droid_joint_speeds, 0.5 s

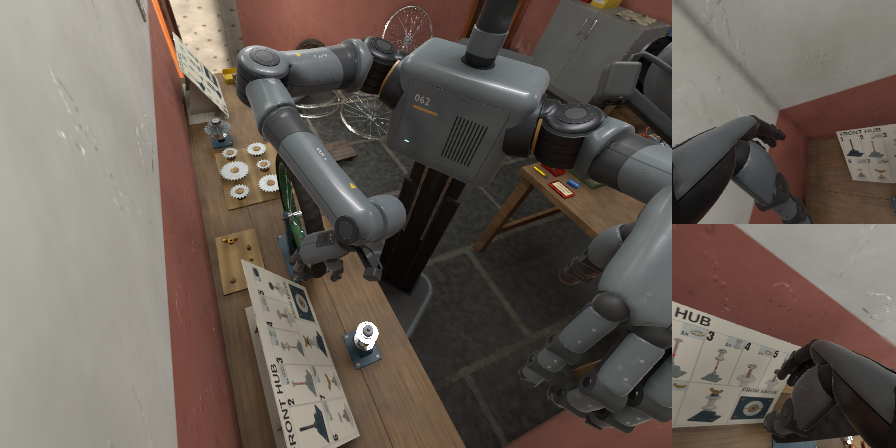R joints 92 44 -88 99 -109 102 -46, 504 -77 311, 0 0 -100, 48 -88 0, 47, tips 17 10 124, 26 74 125, 6 75 125, -13 40 67. L joints 78 76 -34 111 82 -99 50, 561 233 641, 0 0 -100, -100 0 0, 96, tips 17 13 122, 29 -106 123, 6 -107 125, -18 -107 121. Torso joints 805. Base. Camera 757 111 892, -53 -32 -79, -56 83 5

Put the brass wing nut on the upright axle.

[-0.10, 0.69, -0.01, 0.28, 0.08, -0.03, 0.04, 0.64, 0.000, 0.011, -0.001, 0.000, -0.006, -0.001, 0.000, -0.007, -0.001, 0.000, -0.002, 0.000, 0.00, 0.01, 0.00, 0.00, 0.00, 0.00, 0.00, 0.00, 0.000, 0.000, 0.000, 0.000, 0.000, 0.000, 0.000, 0.000, 0.000, 0.000, 0.000, 0.000, 0.000, 0.000, 0.000, 0.000]
